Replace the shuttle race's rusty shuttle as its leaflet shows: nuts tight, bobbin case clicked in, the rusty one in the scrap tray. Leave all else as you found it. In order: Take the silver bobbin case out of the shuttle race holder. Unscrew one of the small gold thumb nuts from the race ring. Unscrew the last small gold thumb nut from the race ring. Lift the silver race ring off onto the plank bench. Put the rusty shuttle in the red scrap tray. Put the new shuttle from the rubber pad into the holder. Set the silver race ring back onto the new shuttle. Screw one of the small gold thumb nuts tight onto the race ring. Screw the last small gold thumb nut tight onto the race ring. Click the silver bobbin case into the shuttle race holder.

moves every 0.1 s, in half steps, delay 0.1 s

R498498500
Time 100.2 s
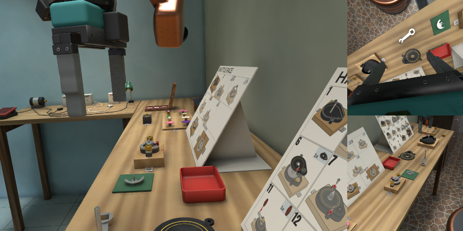C511 R472515338500600500522500598110

E490504
E466514
E433528
E402542
E380551
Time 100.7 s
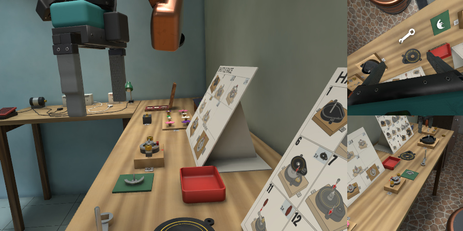C511 R472515338500600500522500598110

E373554
E383549
E408539
E443524
hold
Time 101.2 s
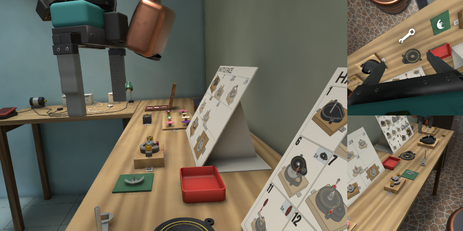C511 R472515338500600500522500598110

hold
hold
hold
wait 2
R500504527499498494460
R503512557497496488460
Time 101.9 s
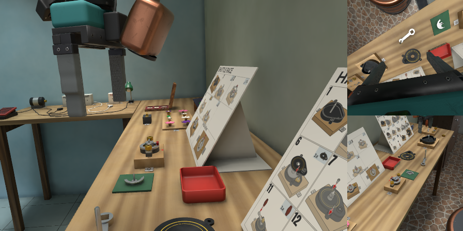C511 R472515339500600500522500598109

R504520589496492482460
R506524609495490477460
R507528621497490474467
R506528627497490472500
R509530628497490472500
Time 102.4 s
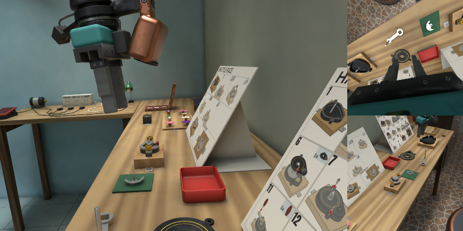C511 R474520360515599497516501599036

R507530629497490472500
R507530628498490472500
R507532628500490472500
R506536628501488472500
R506540626499488472500
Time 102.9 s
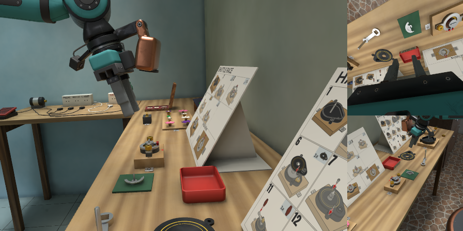C511 R475527386534594496509501600036

R506544624499488472500
R508548624500488472500
R507550622502490472500
R508556620503490474500
R506560612503490474500
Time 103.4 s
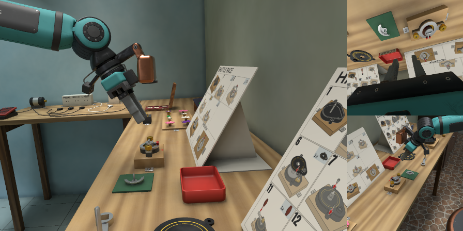C511 R477537411551586498502501600036

R504562604501490476500
R503556586502490478500
R502546568502492482500
R501530542502494488500
R499514522
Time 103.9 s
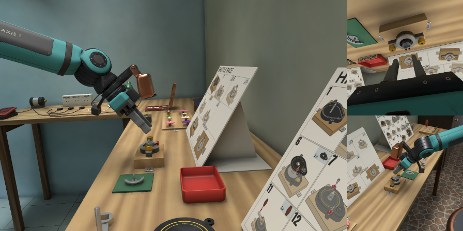C511 R478548428563578502496500600036

hold
R498498502
hold
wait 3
R496494496
hold
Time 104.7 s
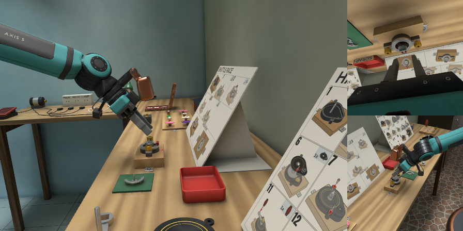C511 R479549429563577503496500600036

hold
hold
hold
R498510498
R500524498
R500534498
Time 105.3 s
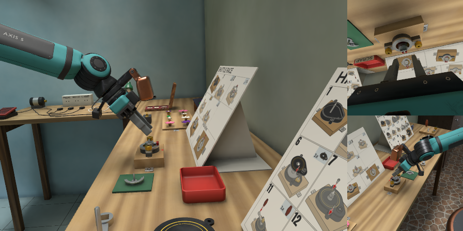C511 R478550429563577503496500600036

R500536498
R498530498
R498526498
hold
R498508500
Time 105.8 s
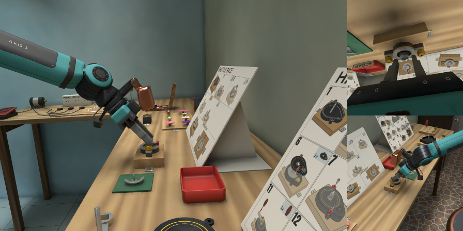C511 R479557428563577503496500600036

hold
R498498500500500500464
hold
hold
hold
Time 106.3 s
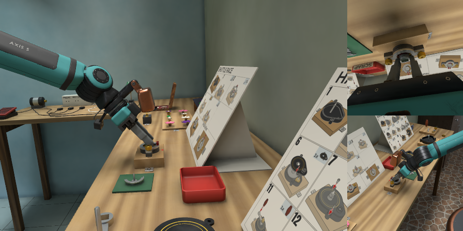C511 R479557429563577503496500600025

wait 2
R498488498
R498478498
R496468498
R496462500
R485458511
R473460527
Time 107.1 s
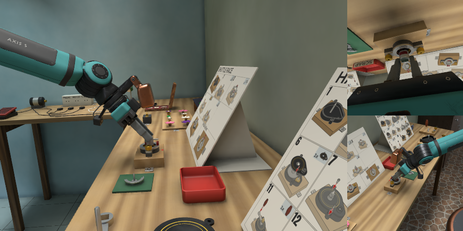C511 R478553429563577503496500600025

R450476552
R429492575
R414508590
R410516594
R423536581
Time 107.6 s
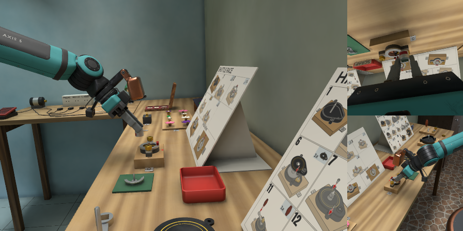C511 R467550441564577502496500600025

R442554560
R465564535
R481562515
R492542506
R496522500
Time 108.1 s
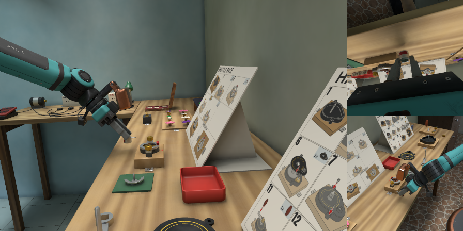C511 R458561451563577503496500600025

hold
hold
hold
R498506500
R498514500
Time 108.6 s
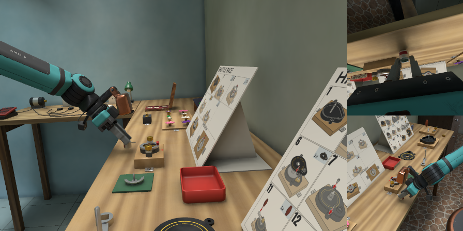C511 R458563451563577503496500600025

R498518500
R498516498500500498511
R498510498
hold
hold
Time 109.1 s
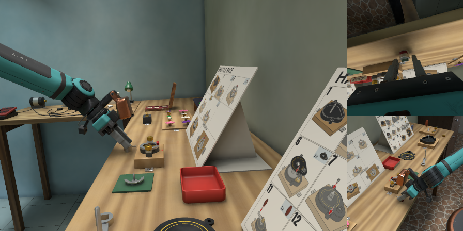C511 R458566451564577503496500600036

hold
hold
R498480500
R498464498500504502500
R505446488502530510500
R511440476503560518500
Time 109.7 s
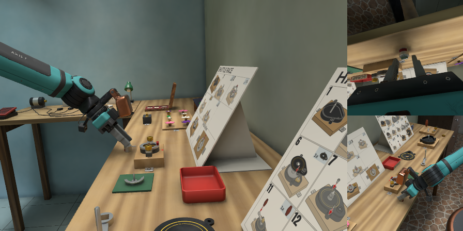C511 R458562451563578500500500600036

R522448462506590528500
R529462447511608533492
R533474437516616533500
R536482432521620531500
R535486430525622527500
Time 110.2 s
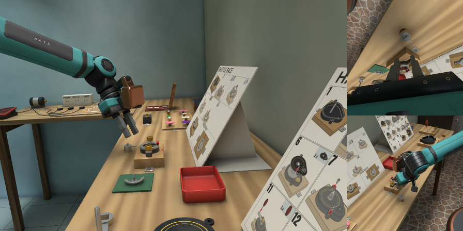C511 R464555441534590473565498576028

R538488431529624522500
R537490430533624517500
R540490430534622513500
R540490429536620506500
R538490431536618500500
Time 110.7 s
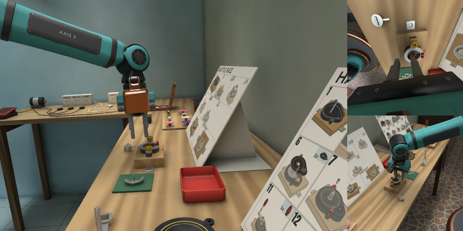C511 R472554427501598482600499499028

R534494438534608494500
R527498448527594491500
R518502466518562492500
R509502482509534496500
hold
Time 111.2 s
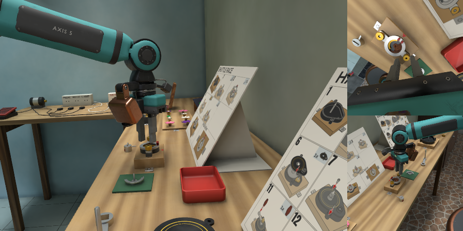C511 R477554418500600500583500444028

hold
hold
hold
R497508500
R497518500
R497524500
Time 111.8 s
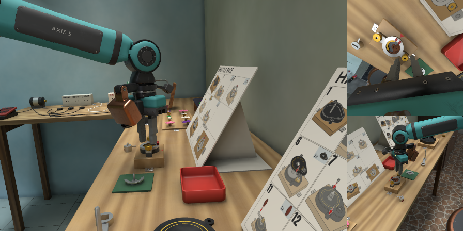C511 R478555418500600500582500442028

R497524500
hold
hold
hold
R499498498499498498472
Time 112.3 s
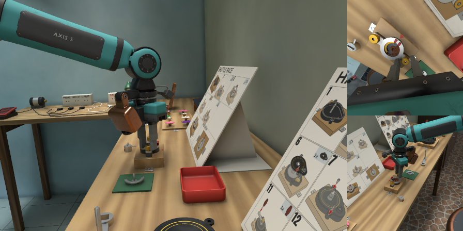C511 R478558418500600500582500442028

hold
hold
R497498499500500500500
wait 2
R497498499500456500500
R497498499500412500500
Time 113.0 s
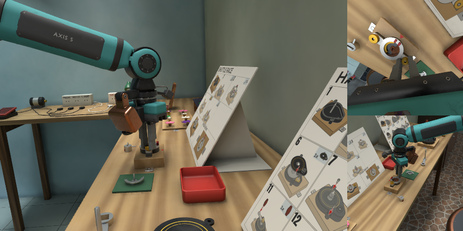C511 R478558418500600500585500447018

R497498499500376500500
R497498499500364500500
R498498499500360500500
R498498498500358500500
R498498498500358500500
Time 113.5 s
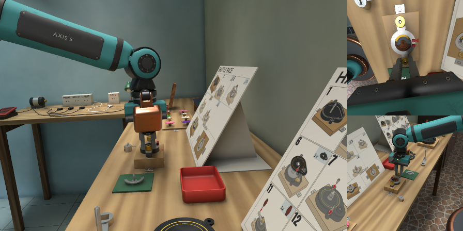C511 R478558418500600500593500536018

R498498499500358500500
R498498499500360500500
R499498499500360500500
R497498499500358500500
R497498499500358500500
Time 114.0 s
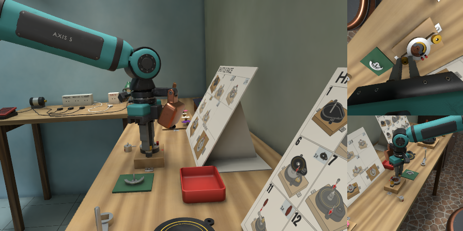C511 R478558418500600500521500598018

R498498498500358500500
R498498498500358500500
R498498500498360500500
R498498499498360499500
R498498499500358500500
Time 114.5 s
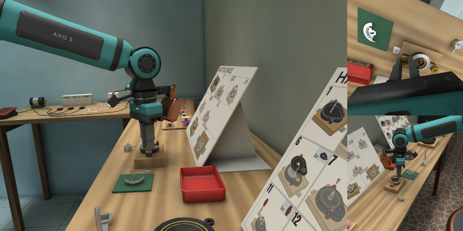C511 R478558418500600500429500570018

R499498499500358500500
R497498499500358500500
R497498499500358500500
R498498498500358500500
R498498500500360500500
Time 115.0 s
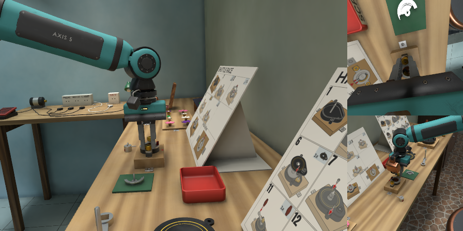C511 R478558418500600500403500478018

R498498500500360500500
R498498499500360500500
R498498499500358500500
R497498500499366499500
R497498499498402501500
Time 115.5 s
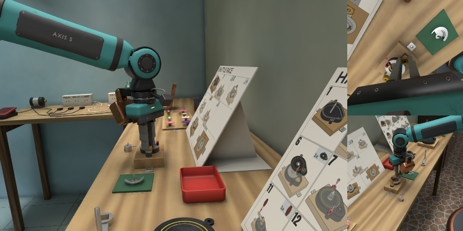C511 R478558418500600500465500406018

hold
hold
R498498498500494500500
hold
hold
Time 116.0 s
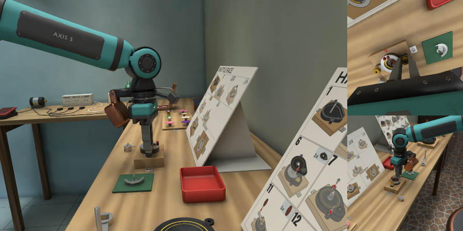C511 R478558418500600500488500401018

hold
R498498498500500500510
R498498498500500500507
hold
hold
R498496498500524498500
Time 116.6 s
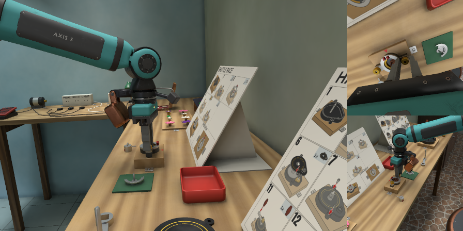C511 R478558418500600500488500401025

R498496500500566498500
R498496500500606500500
R498498499500628500500
R497498499502636499500
R496498498502640499500
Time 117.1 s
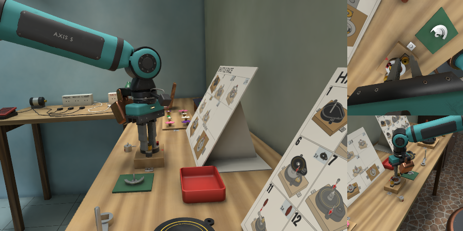C511 R478558418500600500429500430025

R499496499501642499500
R498496499500642500500
R498498499500642500500
R498498500500640500500
R498498498500642498500
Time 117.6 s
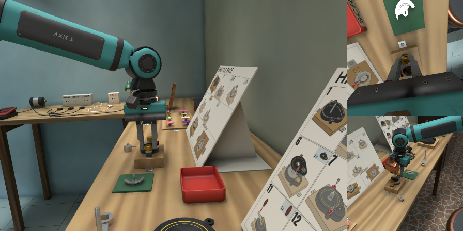C511 R478558418500600500402500522025

R498496498502642498500
R497496499501642497500
R497496500502640499500
R499498499500640500500
R498498499500640500500
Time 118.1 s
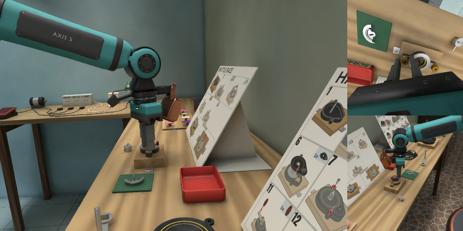C511 R478558418500600500465500594025

R498498499500642500500
R498498500500642500500
R498496498500642500500
R498496499500642500500
R497496499499642498500
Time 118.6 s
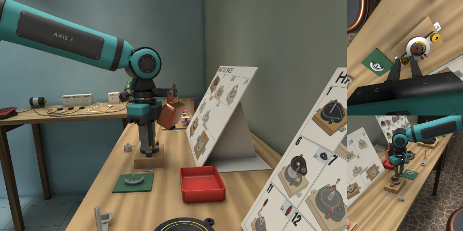C511 R478558418500600500561500580025

R497498500499640498500
R498498499500640500500
R498498499500640500500
R499498497500642500500
R498498498500642500500
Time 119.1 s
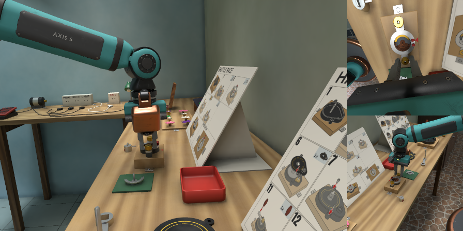C511 R478558418500600500600500492025

R498496498500618500500
R498496499500576500500
hold
hold
R497498499502502499475
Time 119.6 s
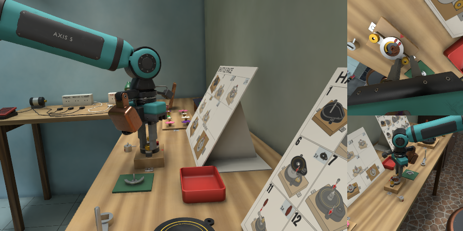C511 R478558418500600499582500443025

hold
hold
hold
hold
hold
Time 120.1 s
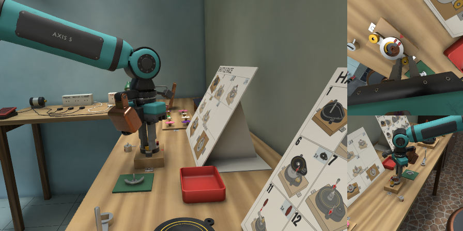C511 R478558418501600500582499443018

hold
hold
R497496500500476500500
R497496500500434500500
R497496499498394501500
R497496499498370501500
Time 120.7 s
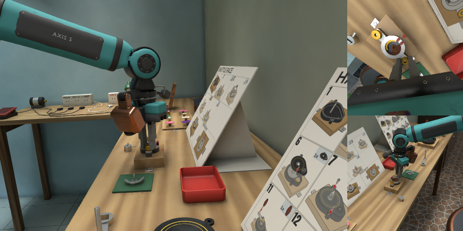C511 R478558418501600500595499468018

R497496499498362501500
R498496498500358500500
R498496500500358500500
R498496499500358500500
R498496499500358500500
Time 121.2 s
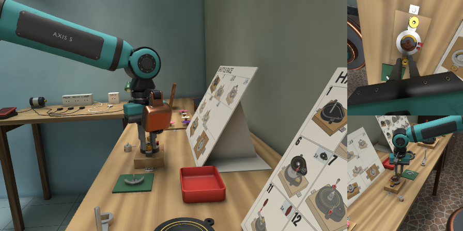C511 R478558418501600500579500561018

R498496499500358500500
R497496500500358500500
R497496499498358501500
R497496499498360501500
R498496498500360500500
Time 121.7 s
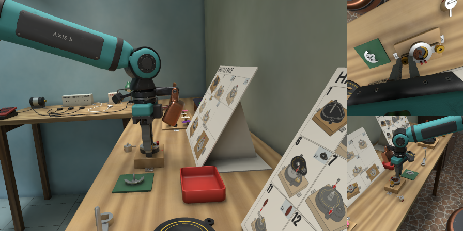C511 R478558418500600500491500600018

R496496500500360500500
R496496499500358500500
R496496498500358500500
R497496497500358500500
R497496500500358500500
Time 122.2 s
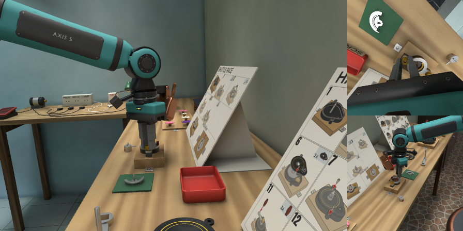C511 R478558418500600500411500546018

R497496499498358501500
R498496499498358501500
R498496498498360500500
R498496498500360500500
R498496499500360500500
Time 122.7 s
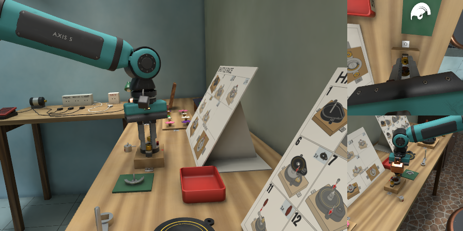C511 R478558418501600500413500450018

R498496499500358500500
R498496499499358502500
R497496500498382501500
R497496499498424501500
hold
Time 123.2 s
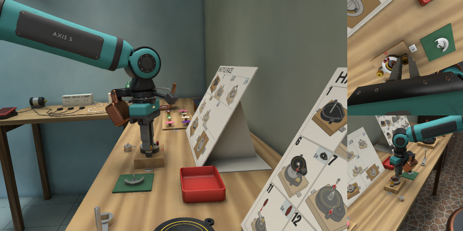C511 R478558418500600500483500401018

hold
hold
R498496498500500500500
R498496498500500500510
R498496498500500500507
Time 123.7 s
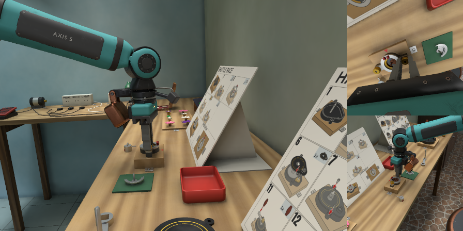C511 R478558418500600500488500401023

hold
hold
R498498498500508500500
R498498498500544500500
R498498498500588500500
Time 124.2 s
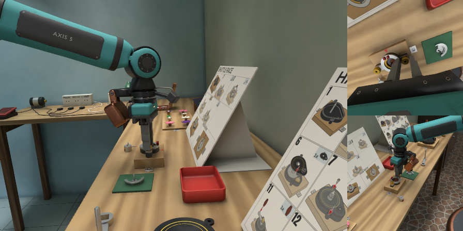C511 R478558418500600500482500402025

R498498498500620500500
R497498499500634500500
R497498499502640499500
R499498498502640499500
R498496499501642498500
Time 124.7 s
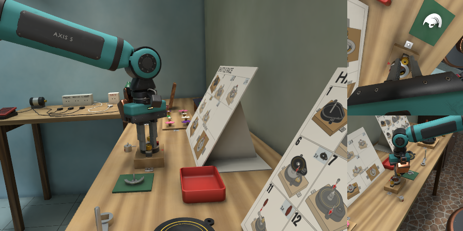C511 R478558418500600500411500454025

R498496499500642500500
R498496499500642500500
R498498500500642498500
R498498498500640498500
R497498499499640498500
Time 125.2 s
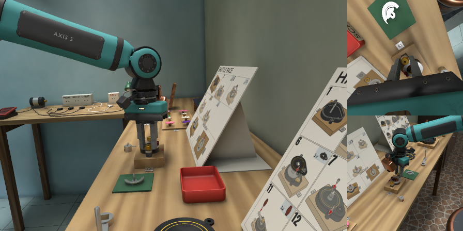C511 R478558418500600500413500550025

R497496499500640500500
R497496500502642499500
R498496499501642498500
R498498499501642498500
R499498498500642500500
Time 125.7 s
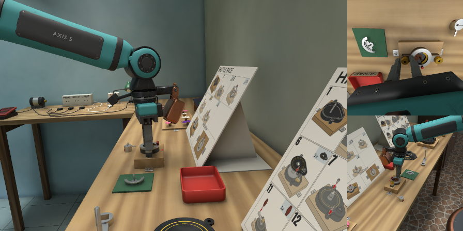C511 R478558418500600500495500600025

R498498498500642500500
R498498498500640500500
R497496499500640500500
R497496499500640500500
R497496500500642500500
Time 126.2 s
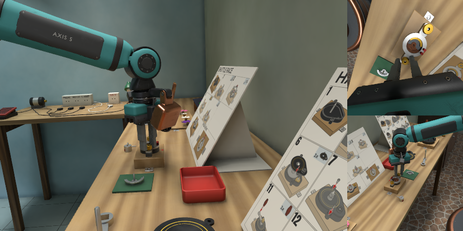C511 R478558418500600500581500558025

R498498499500642500500
R498498499500642500500
R498498500500642500500
R498498498500634500500
R498498498500596500500
